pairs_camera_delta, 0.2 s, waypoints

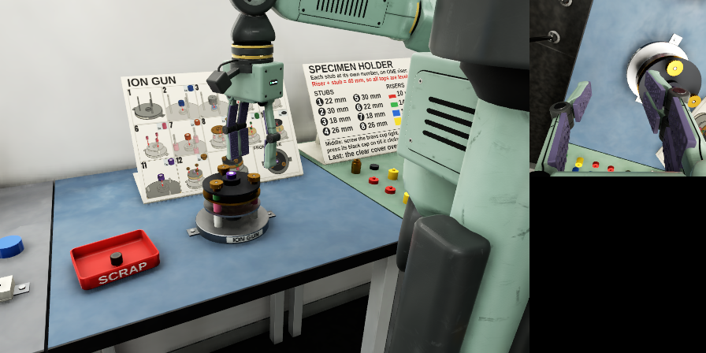R -19 -41 646, 0 92 40, -75 -27 60, 60. Base. Camera 418, 1 -92 -40

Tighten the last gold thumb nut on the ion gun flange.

done
